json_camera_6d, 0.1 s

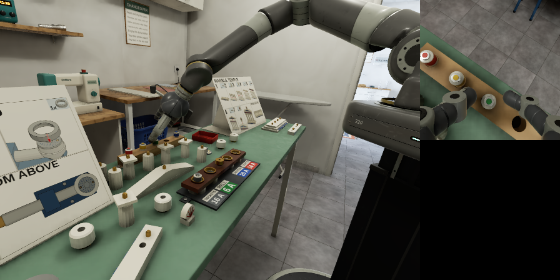R -202 -23 796, -60 74 30, -1 -39 92, 35, tips 0 -30 176, 30 124 157, 0 28 178, -30 125 157. Base. Camera 340, 7 -94 -34
{"arm": {"position": [-0.202, -0.023, 0.796], "rotation": [-0.800, -0.551, -0.236, -0.007, -0.385, 0.923], "gripper": 0.035, "thumb": [0.000, -0.030, 0.176], "index": [0.030, 0.124, 0.157], "middle": [0.000, 0.028, 0.178], "ring": [-0.030, 0.125, 0.157]}, "base": [0.000, 0.000, 0.000]}

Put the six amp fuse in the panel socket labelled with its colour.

{"arm": {"position": [-0.203, -0.010, 0.801], "rotation": [-0.795, -0.560, -0.234, -0.007, -0.378, 0.926], "gripper": 0.034, "thumb": [0.000, -0.031, 0.176], "index": [0.030, 0.125, 0.157], "middle": [0.000, 0.029, 0.178], "ring": [-0.030, 0.125, 0.157]}, "base": [0.000, 0.000, 0.000]}
